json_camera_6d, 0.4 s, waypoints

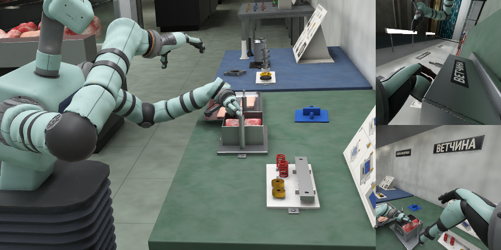R -15 -172 1246, 25 40 88, 89 -45 -5, 81, tips 13 -10 103, 18 89 104, 3 90 105. L 172 -12 1570, 53 76 -37, 15 35 93, 31, tips 13 -9 104, 13 -68 105, 5 -37 53. Base. Camera 558, -6 -95 -31
{"right": {"position": [-0.015, -0.172, 1.246], "rotation": [-0.379, -0.800, 0.465, 0.892, -0.449, -0.046], "gripper": 0.081, "thumb": [0.013, -0.010, 0.103], "index": [0.018, 0.089, 0.104], "middle": [0.003, 0.090, 0.105]}, "left": {"position": [0.172, -0.012, 1.570], "rotation": [-0.836, 0.544, -0.072, 0.147, 0.349, 0.926], "gripper": 0.031, "thumb": [0.013, -0.009, 0.104], "index": [0.013, -0.068, 0.105], "middle": [0.005, -0.037, 0.053]}, "base": [0.000, 0.000, 0.000]}

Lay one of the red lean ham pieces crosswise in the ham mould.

{"right": {"position": [-0.015, -0.172, 1.246], "rotation": [-0.379, -0.800, 0.465, 0.892, -0.449, -0.046], "gripper": 0.081, "thumb": [0.013, -0.010, 0.103], "index": [0.018, 0.089, 0.104], "middle": [0.003, 0.090, 0.105]}, "left": {"position": [0.172, -0.023, 1.574], "rotation": [-0.834, 0.550, -0.041, 0.144, 0.290, 0.946], "gripper": 0.036, "thumb": [0.013, -0.007, 0.104], "index": [0.013, -0.072, 0.105], "middle": [0.005, -0.037, 0.061]}, "base": [0.000, 0.000, 0.000]}
